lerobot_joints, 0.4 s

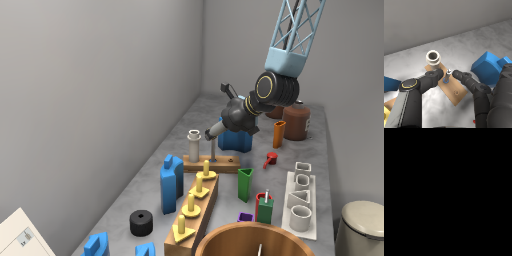R joints 22 52 17 119 44 -47 63, 743 -201 130, 55 -48 -69, -61 -79 6, 19, tips 0 -22 176, 30 122 159, 0 20 178, -30 122 160. Torso joints 642. Base. Camera 707 830 623, 10 -90 -42, -99 -11 1
{"j1.pos": 22.2, "j2.pos": 52.2, "j3.pos": 17.1, "j4.pos": 119.4, "j5.pos": 44.1, "j6.pos": -46.7, "j7.pos": 62.8, "grip.pos": 13, "thumb_x.pos": 0.0, "thumb_y.pos": -22.4, "thumb_z.pos": 175.7, "index_x.pos": 30.3, "index_y.pos": 122.2, "index_z.pos": 159.3, "middle_x.pos": 0.0, "middle_y.pos": 20.2, "middle_z.pos": 178.0, "ring_x.pos": -30.3, "ring_y.pos": 121.6, "ring_z.pos": 159.8, "t1.pos": 642.5, "forward.pos": 0.0, "left.pos": 0.0, "turn_left.pos": 0.0}

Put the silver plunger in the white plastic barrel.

{"j1.pos": 22.3, "j2.pos": 52.1, "j3.pos": 17.1, "j4.pos": 119.5, "j5.pos": 44.1, "j6.pos": -46.7, "j7.pos": 62.8, "grip.pos": 7, "thumb_x.pos": 0.0, "thumb_y.pos": -17.2, "thumb_z.pos": 176.2, "index_x.pos": 30.3, "index_y.pos": 125.2, "index_z.pos": 156.3, "middle_x.pos": 0.0, "middle_y.pos": 16.9, "middle_z.pos": 178.7, "ring_x.pos": -30.3, "ring_y.pos": 124.8, "ring_z.pos": 156.7, "t1.pos": 642.5, "forward.pos": 0.2, "left.pos": 0.0, "turn_left.pos": 0.0}
